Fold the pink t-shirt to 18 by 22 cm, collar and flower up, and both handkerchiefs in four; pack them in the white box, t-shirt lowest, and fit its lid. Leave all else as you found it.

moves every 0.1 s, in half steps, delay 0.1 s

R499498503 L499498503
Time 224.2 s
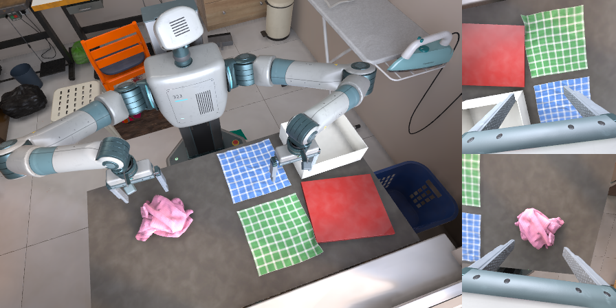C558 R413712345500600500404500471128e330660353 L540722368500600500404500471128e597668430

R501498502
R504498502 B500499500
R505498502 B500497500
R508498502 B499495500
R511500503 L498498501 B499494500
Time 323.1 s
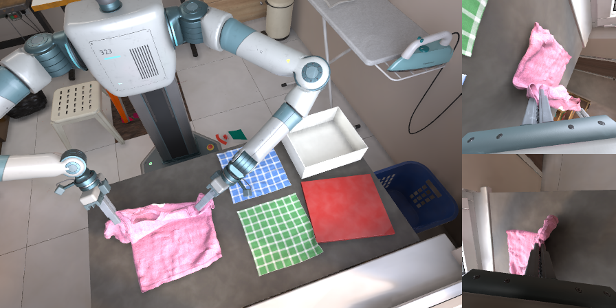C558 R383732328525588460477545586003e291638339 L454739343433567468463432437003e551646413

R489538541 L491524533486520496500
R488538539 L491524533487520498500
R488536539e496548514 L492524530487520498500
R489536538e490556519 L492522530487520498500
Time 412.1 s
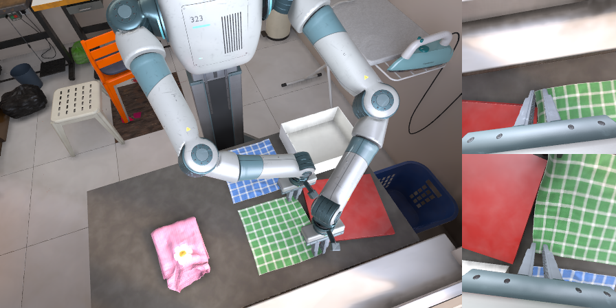C558 R545759360500600500405500469014e466660350 L563758307507597477405500469016e594652388

R490502499500500500496 L493498499500500500494
R490502499 L490498499
R490502499500500500497 L492498498500500500497
R487502498 L493498499
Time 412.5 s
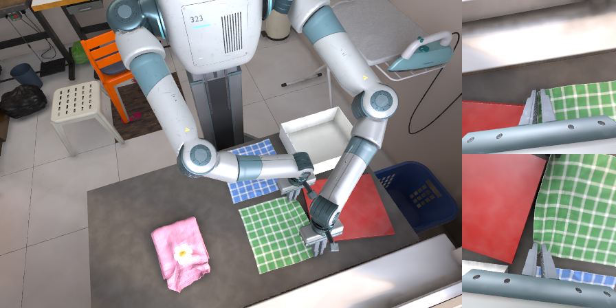C558 R544759359501600500405501469004e465660350 L561758307507597477405500469004e593652388

R488502500500500500495 L493498499499500498495
R488502500 L491498500
R490502499 L490498499500500500500
R490502499
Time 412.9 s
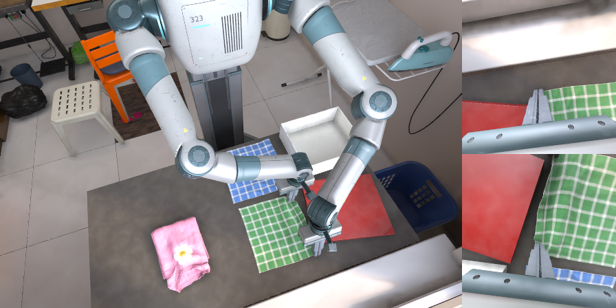C558 R543759359501600500405501469001e464660349 L561758306508597477405500469001e592652387

hold
hold
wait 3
R493486499497500506500 L496482500498500504500
R490470499497500511500 L493466499496500509500
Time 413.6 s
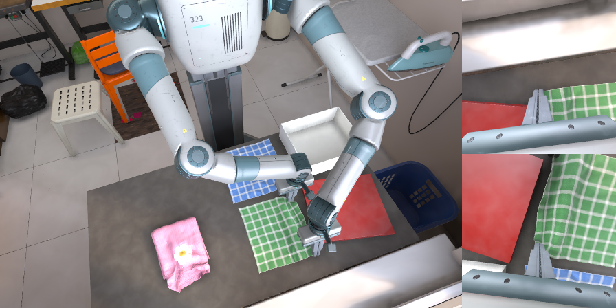C558 R542759359501600500405501469001e463659349 L560758306507597477405500469001e592653387

R488454500496500514500 L490454499495500512500
R483452498496500514500 L485452497496500514500
R477452497496500514500 L476452495496500514500e515480503
R470456496496500514500 L471454493496500514500e512480500
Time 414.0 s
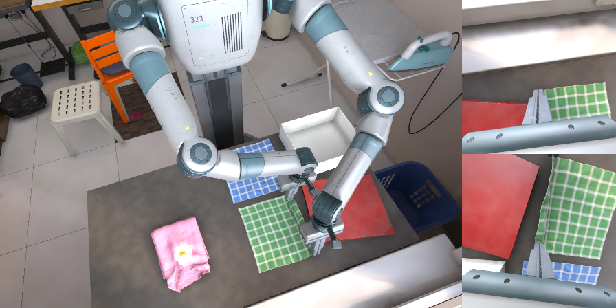C558 R540752358493600498405493469001e466655348 L558751306500597475405492469001e596650389

R467458494496500514500 L466458492496500514500
R461462492496500514500 L458462491496500514500
R457466490496500514500 L456466491496500514500
R453468490494500515500 L453468490494500513500
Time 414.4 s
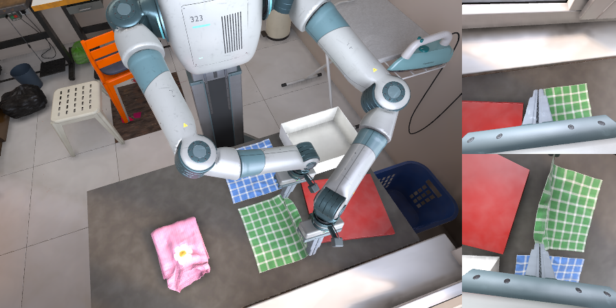C558 R534744357484599495406483469001e466649345 L551743304491596472406483469001e599647389

R450472489494500515500 L449474487494500513500
R449476487496500514500 L446478487494500515500
R446482487496500514500 L444482486496500514500
R445488488496500514500 L442488487496500514500
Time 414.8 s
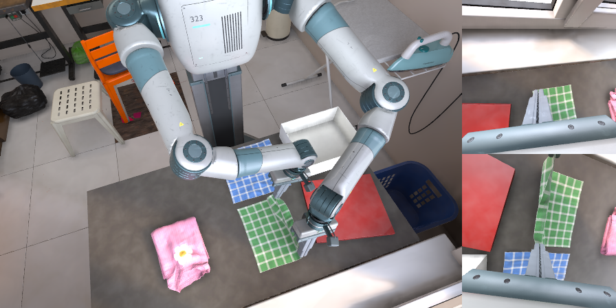C558 R526740354477597492408475470001e464646343 L543740301485594470408475470001e598647389

R443494489496502514500 L439492486494500515500e479508487
R445498488496502514500 L442498487494500515500e477514488
R445502488496500514500 L444502486494500513500
R447506488494500515500 L445508488495500512500
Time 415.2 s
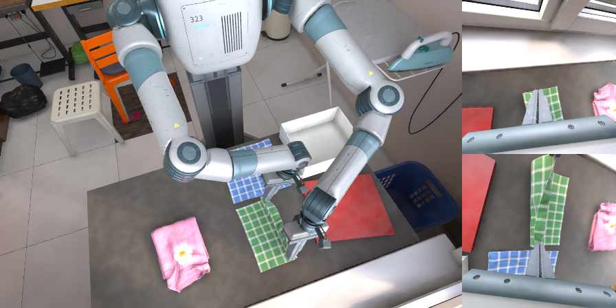C558 R517739352469595490410467471001e461644340 L533739298477591467410467471001e595649387

R447512488494500515500 L446514487494500513500
R452518488496500514500 L449516487494500515500
R455524489496500514500 L453524490494500515500
R458526491496500514500 L457526490494500515500
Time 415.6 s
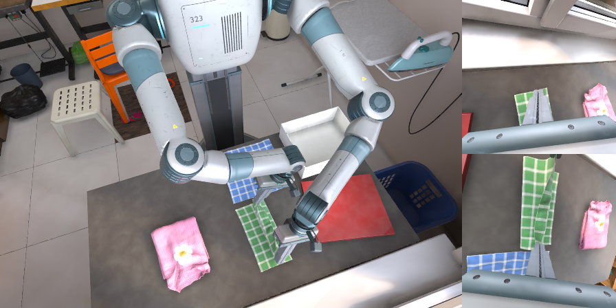C558 R507743349460591487414458472001e459646340 L523742296468588464414457472001e589655387

R464530493496500514500 L461532492494500513500
R468534495496500514500 L466532492494500513500
R473538497496500514500 L472538495495500512500
R477540497494500515500 L479538496496500514500
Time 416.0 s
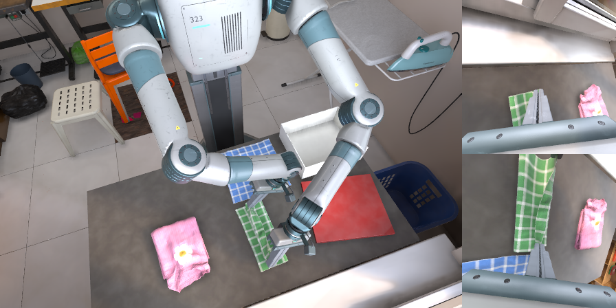C558 R502748348453587485417451473001e460648341 L517748294462584462417451473001e586660387

R483540498494500515500 L483540498496500514500
R488540500495500512500 L490538499495498512500
R493526499 L494528501495498507500e482522505
R497512502498500504500
